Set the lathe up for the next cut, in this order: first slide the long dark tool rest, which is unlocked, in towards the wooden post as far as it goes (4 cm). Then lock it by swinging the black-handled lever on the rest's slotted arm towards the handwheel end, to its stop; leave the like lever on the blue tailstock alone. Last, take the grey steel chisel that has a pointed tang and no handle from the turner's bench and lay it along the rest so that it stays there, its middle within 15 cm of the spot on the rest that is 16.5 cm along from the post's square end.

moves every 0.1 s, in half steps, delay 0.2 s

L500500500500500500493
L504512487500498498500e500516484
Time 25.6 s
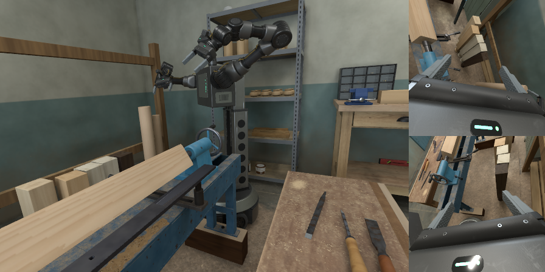C513 R423505626495561421402513517110e403479734 L482476507424563484451459577110e597441530

L512530466498494496482e500534468
L517550441495490495500e498536466
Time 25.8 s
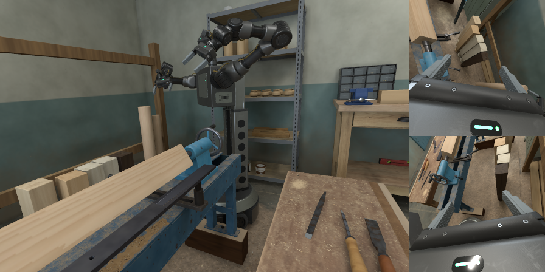C513 R423505626495561421402513517110e403479734 L482477506424563484450459576110e597442529

L521566425493488493471
L524572418493486491500
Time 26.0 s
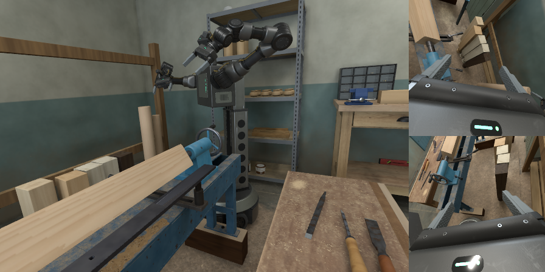C513 R423505626495561421402513517110e403479734 L484482500426564481447461576110e597447525

L526572418493486489473
L526572418491486489500
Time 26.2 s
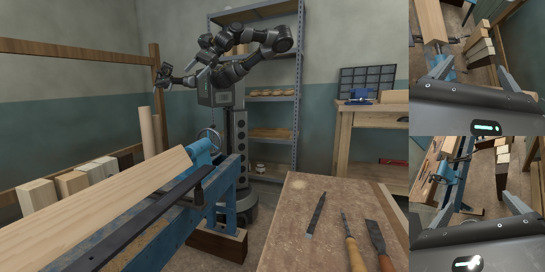C513 R423505626495561421402513517110e403479734 L486489492429566476443465574083e597450523

L526574416491486491489
L528574416493484491500
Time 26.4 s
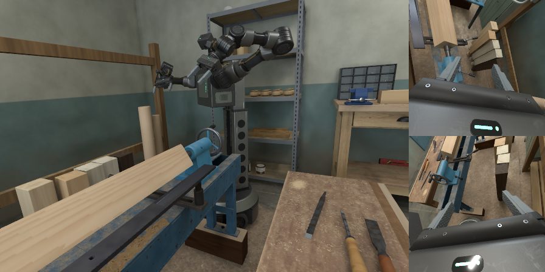C513 R423505626495561421402513517110e403479734 L488497483432568471438469572071e596452520

L528572418493484491490
L528572418491484491500
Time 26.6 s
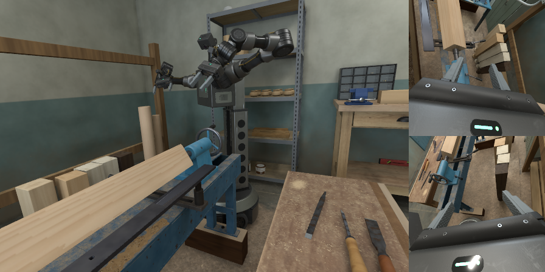C513 R423505626495561421402513517110e403479734 L491504475436569466434473570059e595455517

L526572418491486491489
L526572416493486489500
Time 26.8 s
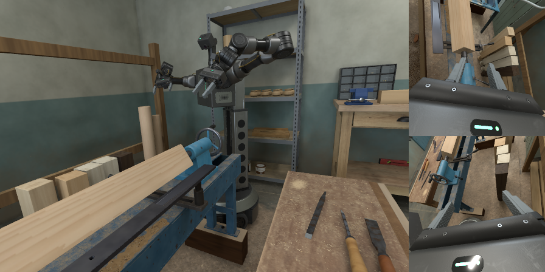C513 R423505626495561421402513517110e403479734 L494512467440570461429477567049e594458515

L526572416493484489489
L528572418493484491500
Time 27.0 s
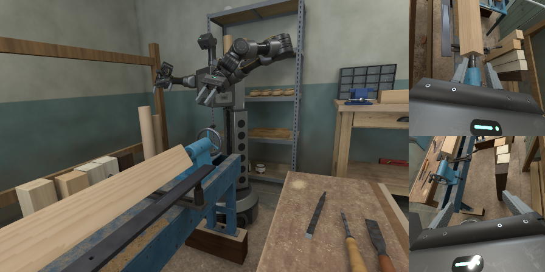C513 R423505626495561421402513517110e403479734 L496519458444571456426481564038e592461512

L528570418491486491490
L528570418491486491500
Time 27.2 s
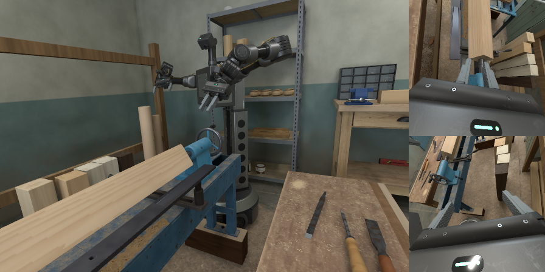C513 R423505626495561421402513517110e403479734 L499527449449571452422485560027e589463508

L526570418491484491491
L526570416493484491500
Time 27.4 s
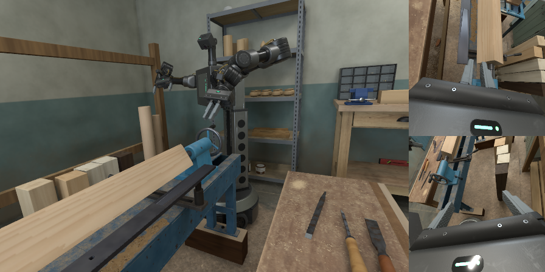C513 R423505626495561421402513517110e403479734 L502534441454572447419490557017e586466505

L526570418493486491494
L523562427493488493500
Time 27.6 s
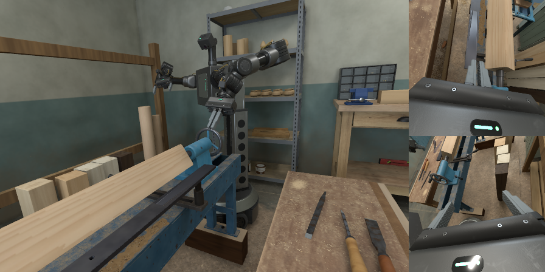C513 R423505626495561421402513517110e403479734 L504541433459572443415494553006e583469502

L519548441493490495500
L513528462496492497500
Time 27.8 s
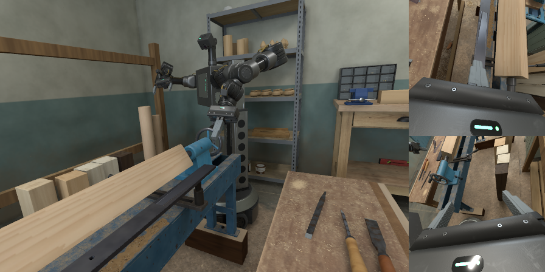C513 R423505626495561421402513517110e403479734 L507548425464572440413497549000e579472499

L506512485
hold
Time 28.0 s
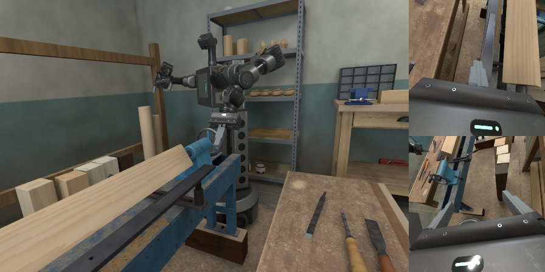C513 R423505626495561421402513517110e403479734 L508552420467571438412499547000e576474497

L500498502498500500500
hold
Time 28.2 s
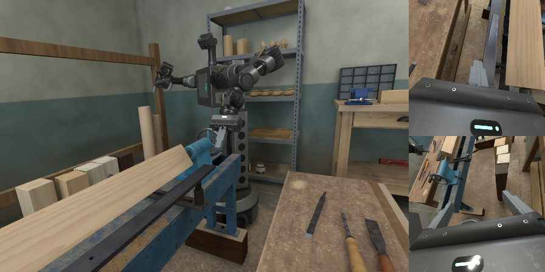C513 R423505626495561421402513517110e403479734 L508552420467571438411500546000e576474497

hold
L493522489
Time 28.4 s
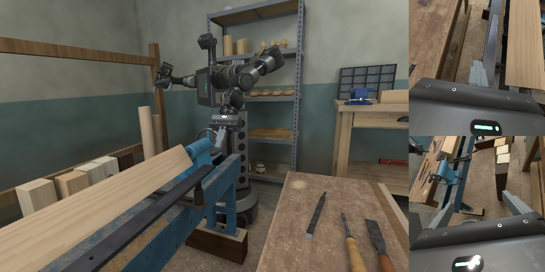C513 R423505626495561421402513517110e403479734 L508552420467570437411500546000e576474497

L483546478
L476566469
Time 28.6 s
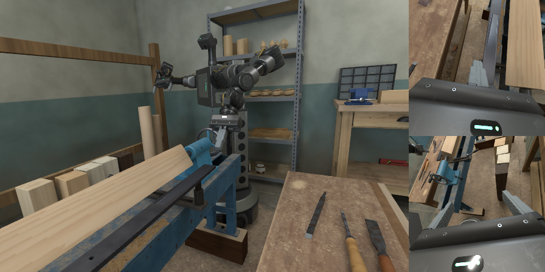C513 R423505626495561421402513517110e403479734 L508553419467570437411500546000e575475496

L474572467
L476566471
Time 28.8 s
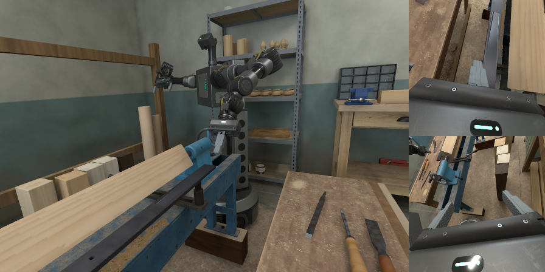C513 R423505626495561421402513517110e403479734 L505560416467571437411500546000e571478493

L479556478
L479542491
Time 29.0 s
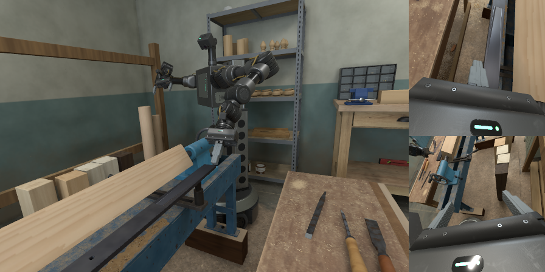C513 R423505626495561421402513517110e403479734 L503568413467571438411500547000e566483491

L474532501
L469516508
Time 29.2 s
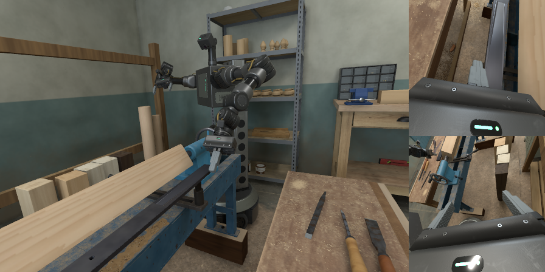C513 R423505626495561421402513517110e403479734 L500572412467571437411500546000e562486489

L468506514
L458500521
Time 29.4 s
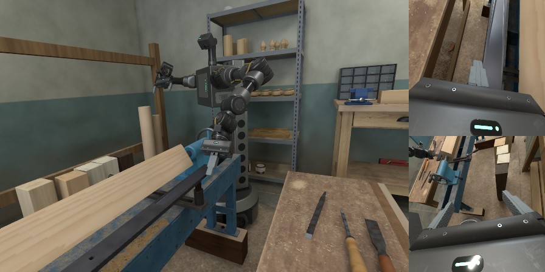C513 R423505626495561421402513517110e403479734 L498574412468570437411500546000e560488488

L447500527
L432502535
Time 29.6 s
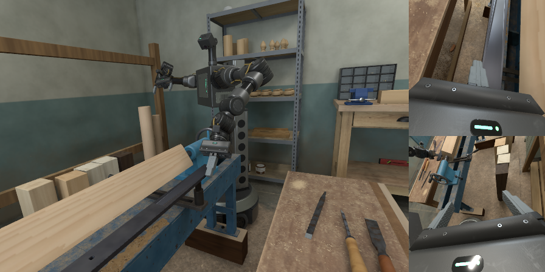C513 R424504625495561421402513516110e402479734 L498574412469570436410502544000e560488488

L422502540
L418502541
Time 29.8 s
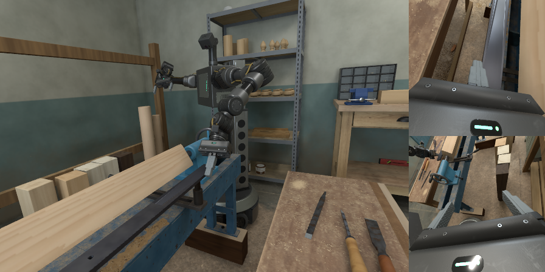C513 R424504625495561421402513517110e402479734 L496574413470570435410502544000e559489488

L424502538
L441502530
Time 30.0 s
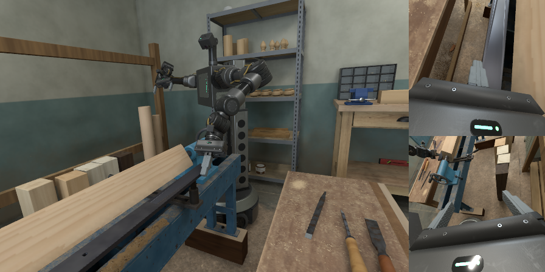C513 R423504626494561421402513517110e403479734 L492574416470570435411503545000e557490488

hold
hold
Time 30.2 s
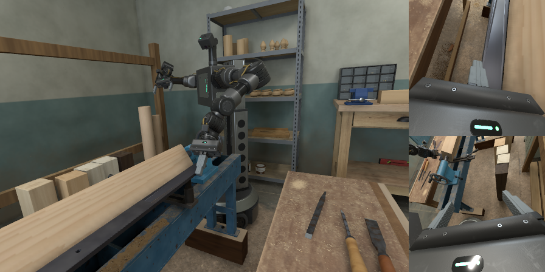C513 R424504626494561421402513517110e403479734 L490574417471570435410503544000e556490487

hold
L479498511
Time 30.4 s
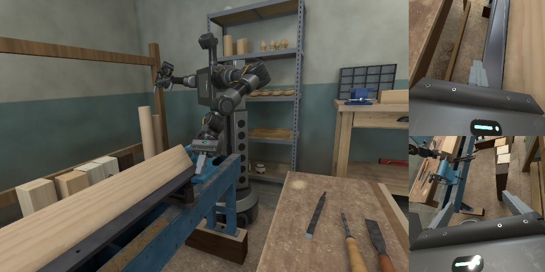C513 R424504626494561421402513517110e402479734 L490574417470570435410503544000e556490487

L498488500
L504454498
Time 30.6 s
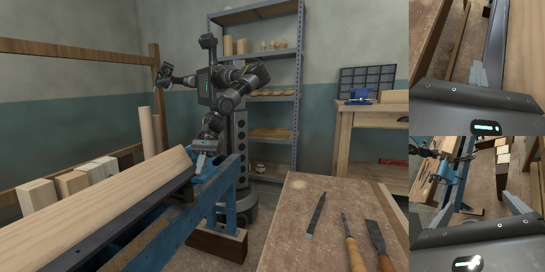C513 R424504626495561421402513517110e402479734 L490574417470570436411502545000e557490487

L498414496
L485388506497504504500
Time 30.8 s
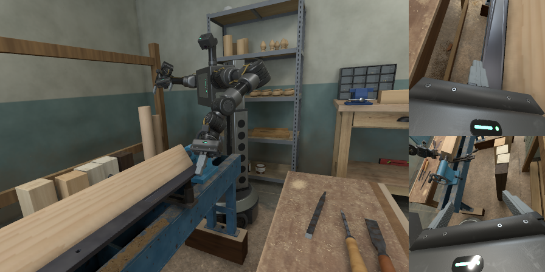C513 R422505626494561421402513517110e403479735 L489572416468571437411501546000e558489488

L475388513493506505500e532482510
L454400518491508507500
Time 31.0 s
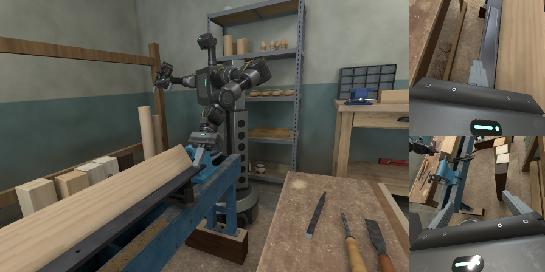C513 R423505626495561421402513517110e403479735 L487561417466570437412500547000e561485489

R500500498 L434416522491508507500
L416440535492510503500
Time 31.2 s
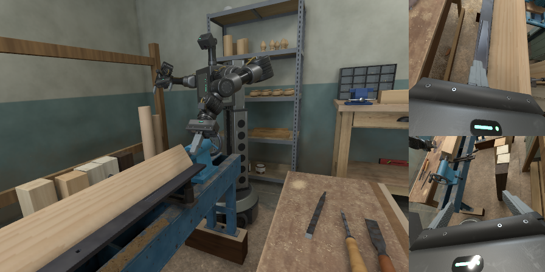C513 R423505626495561421402513516110e403479734 L484550418463567435413500550000e563484490

L401462547496510501500
L392480554500510500500
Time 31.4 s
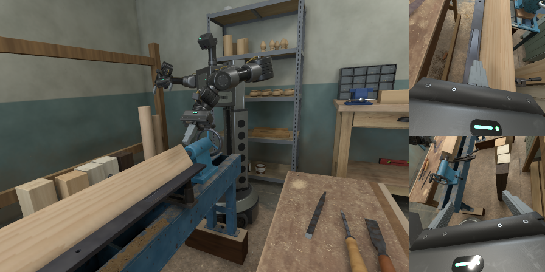C513 R423505626495561421402513516110e402479734 L476543421460564435415500552000e561485489

L392494556500510500500
L392504556500512500500
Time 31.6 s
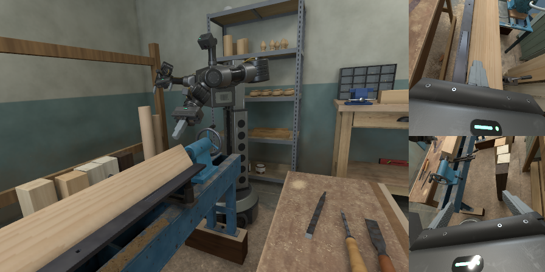C513 R423505626495561421402513517110e403479734 L466541427458564436417500555000e555488487

L396508556500512500500
L398514553502510500500
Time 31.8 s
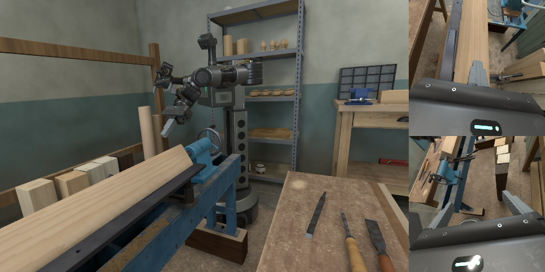C513 R423505626495561421402513517110e403479734 L454541433455564438419500559000e548491485

L400524551502510500500
L401538547504510498500
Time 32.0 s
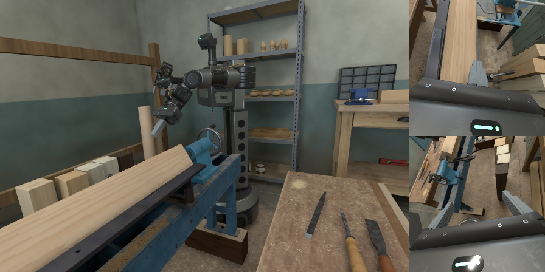C513 R423505626495561421402513517110e403479734 L444542438453565440421500561000e539494484

L407552542505510495500
L410562540505508495500
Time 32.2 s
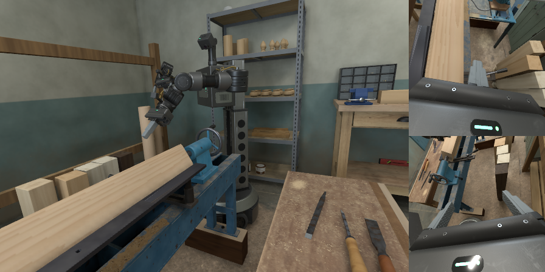C513 R423505626495561421402513517110e403479734 L434546443451566442423500564000e531497484

L416566535505508495500
L429558529505506495500
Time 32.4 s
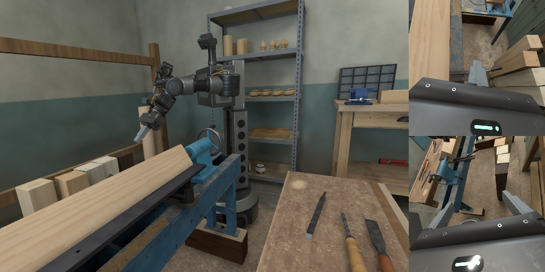C513 R423505626495561421402513517110e403479734 L424552448451568445425500567000e522501485

L448544523503506496500
L471524514
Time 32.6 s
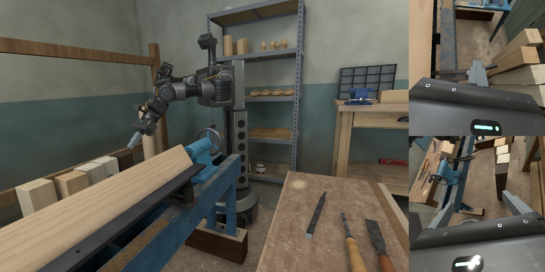C513 R423505626495561421402513517110e403479734 L417559451451570448427500568000e514505487

hold
hold
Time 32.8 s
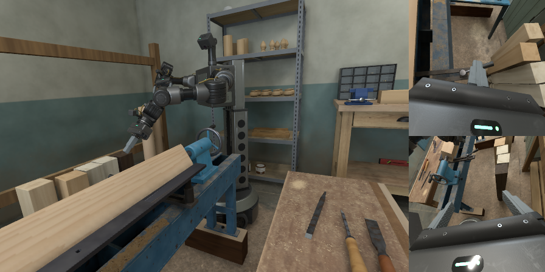C513 R423505626495561421402513517110e403479734 L413562452451571449428501570000e510506488

hold
hold
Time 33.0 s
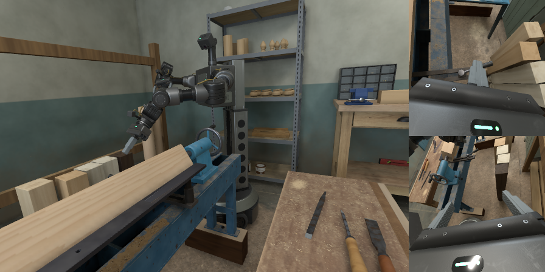C513 R423505626495561421402513517110e403479734 L413562452451571449428500570000e510506488

L481520492
L462540485
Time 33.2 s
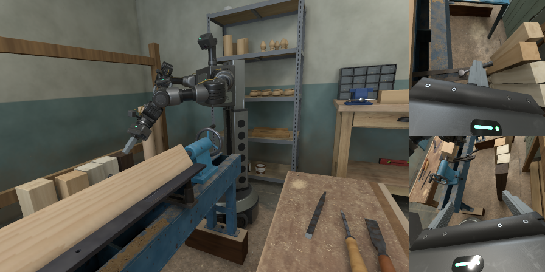C513 R423505626495561421402513517110e403479734 L413562452451571449428500570000e510506488

L445556479e444520519
L440560475
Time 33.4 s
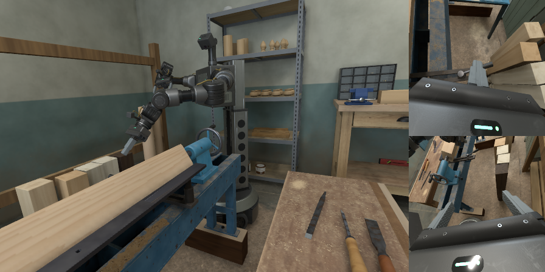C513 R423505626495561421402513517110e403479734 L409566451451571449428500570000e506508489

L438562476
L441562477
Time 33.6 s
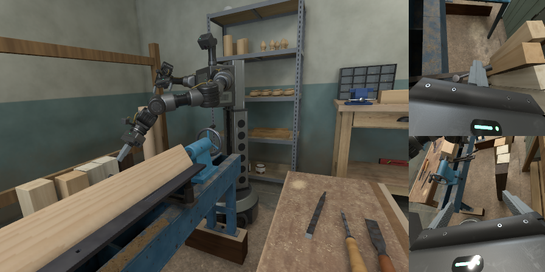C513 R423505626495561421402513517110e403479734 L403572448451571449428500570000e499510492

L445562479
L452562484
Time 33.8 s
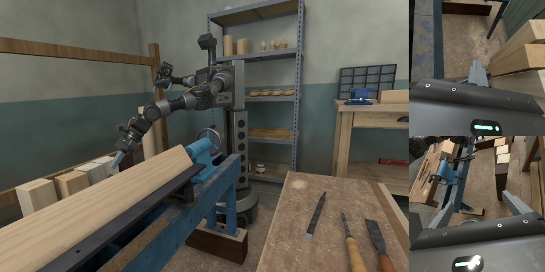C513 R423505626495561421402513517110e403479734 L397578446451571449428500570000e491514496

L469558492
L486552502
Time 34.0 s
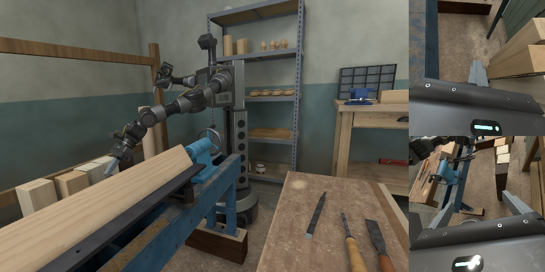C513 R423505626495561421402513517110e403479734 L392585444451571449428500570000e482517502

L501540520
L509524539
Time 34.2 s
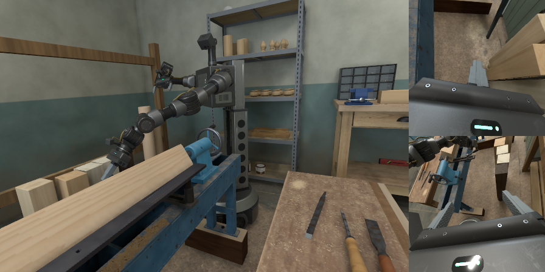C513 R423505626495561421402513517110e403479734 L390590444451571449428500570000e478520506

L521512552
L527512557
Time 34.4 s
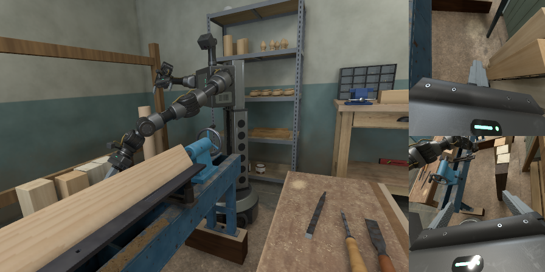C513 R423505626495561421402513517110e403479734 L391592447451570449428500569000e481521505

L535512554
L541512551
